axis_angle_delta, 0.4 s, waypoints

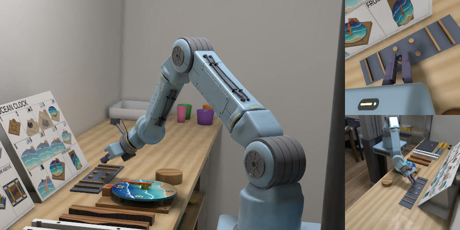R 577 -462 73, 76 -23 -60, -29 -96 -1, 11. Base. Camera 118 1311 534, 14 -98 -17, -99 -15 5

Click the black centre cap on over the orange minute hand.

position: -9.9 10.8 0.7; rotation: 0.00 0.02 1.00 9.8; gripper: 0.0
base: 0.0 0.0 0.0
